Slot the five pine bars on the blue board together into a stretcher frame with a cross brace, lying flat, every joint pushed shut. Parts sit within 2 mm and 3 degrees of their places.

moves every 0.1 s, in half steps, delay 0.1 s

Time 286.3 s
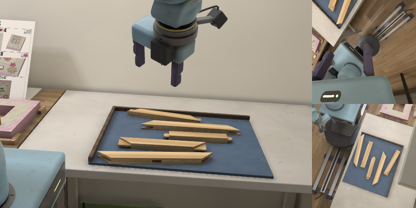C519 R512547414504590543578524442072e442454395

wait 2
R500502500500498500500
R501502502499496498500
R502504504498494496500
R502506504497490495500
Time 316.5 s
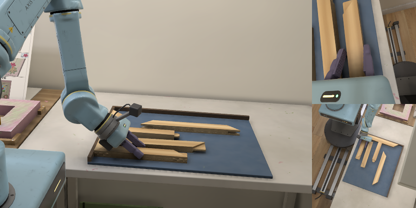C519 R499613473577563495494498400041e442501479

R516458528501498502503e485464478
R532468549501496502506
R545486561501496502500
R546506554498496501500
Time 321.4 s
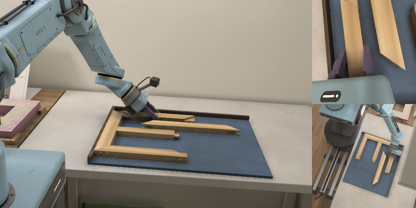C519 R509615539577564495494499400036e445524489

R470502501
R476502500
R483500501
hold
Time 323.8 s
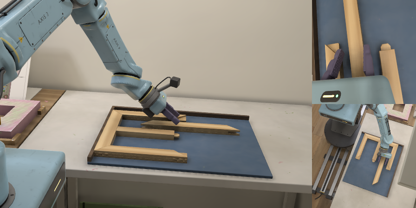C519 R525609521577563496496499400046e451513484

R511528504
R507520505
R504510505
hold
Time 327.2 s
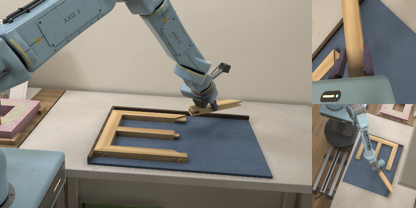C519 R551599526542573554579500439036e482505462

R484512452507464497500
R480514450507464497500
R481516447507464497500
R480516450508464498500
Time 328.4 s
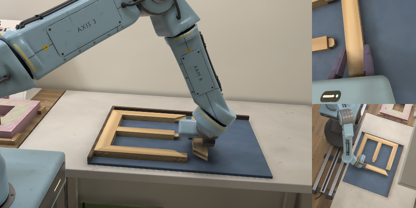C519 R542612501504564577600500495036e498510449

hold
R494508501
R485518501501500502500
R479518501
R479508499
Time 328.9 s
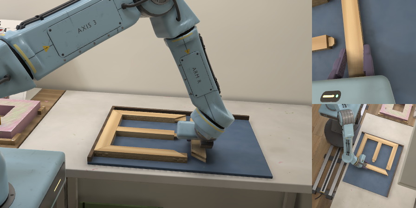C519 R541614501504564577600500495036e498511450

R478502500500498500500
R475502503
R473502504
R472502502
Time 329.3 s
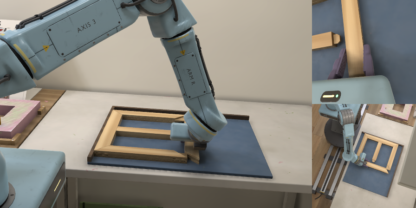C519 R536615501503563577600501495036e497510451

R475502503
R478502504
R484502503
hold
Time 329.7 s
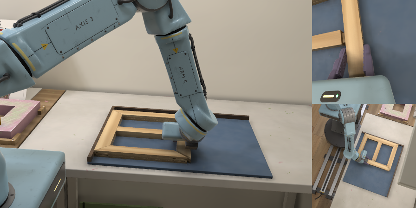C519 R531615502503563577600501495036e495508452

hold
R498502501500500500510
hold
hold
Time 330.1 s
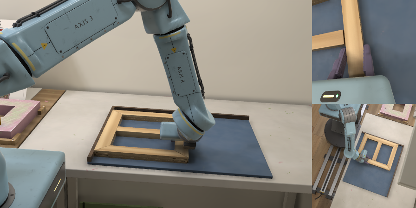C519 R530615502503563577600501495039e495508452

hold
hold
R502498499501500511500
R506494499501500526500
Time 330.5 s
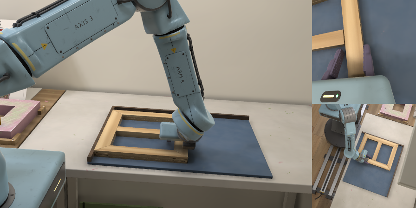C519 R530615502503563577600502495046e495508452

R508490498501500535500
R506490499502500537500
R505494511501500526500
R504498527501500511500
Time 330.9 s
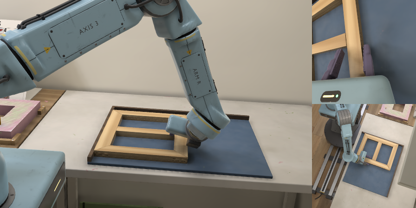C519 R531613502487561578596526495046e500510447

R500500538
R503502539
R500504529
R495504513
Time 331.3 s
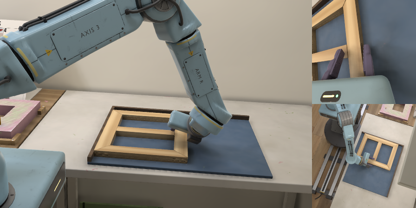C519 R532613510486561578596528495046e499513449

R492500502
R491500500
R494500501
hold
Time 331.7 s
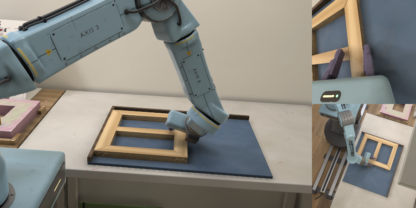C519 R530614510486561578596528495046e499513450

hold
R502500499
R504496498
R504472494
R498446487501502497509
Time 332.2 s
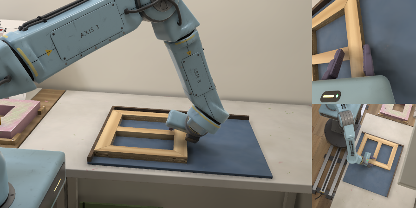C519 R531613510486561578596528495046e499513450

R481432474502502490500
R463430460504500480517
R455430453506500475500
R452434450505502473511e442420477
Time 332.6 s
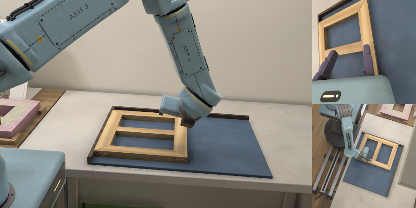C519 R525598503493560580598518495065e493499445

R454444455503502474500
R461454465503500479500
R479474479503500488500
hold
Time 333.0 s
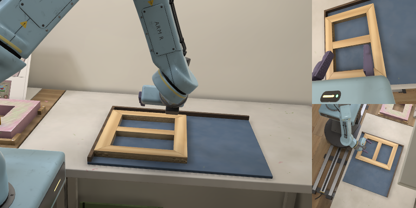C519 R517586495504558582600501494072e481484440

R500500500
hold
hold
hold
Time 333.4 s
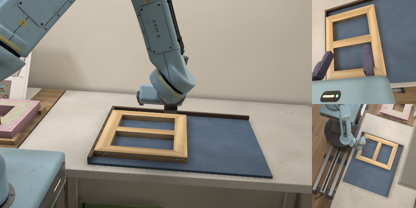C519 R516586494504558582600501494072e480483439

hold
hold
hold
hold
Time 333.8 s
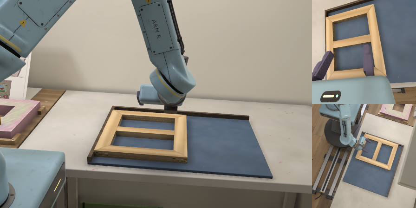C519 R516586494504558582600501494072e480483439

hold
hold
hold
hold
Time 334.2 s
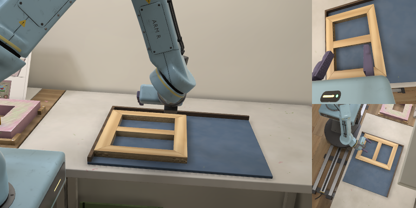C519 R516586494504558582600501494072e480483439

done
